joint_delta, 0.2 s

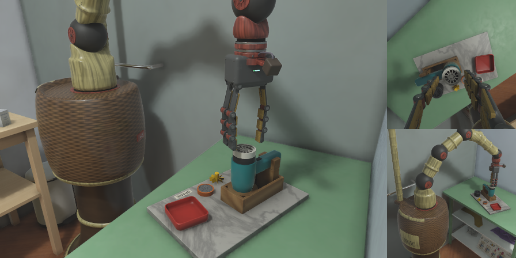R joints 29 33 17 78 0 52 -155, 621 -334 189, 0 -1 -100, -81 -58 0, 65. Torso joints 261. Camera 652 -919 432, -23 90 -36, 97 24 -2

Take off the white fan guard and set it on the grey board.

R499506503498500493501500
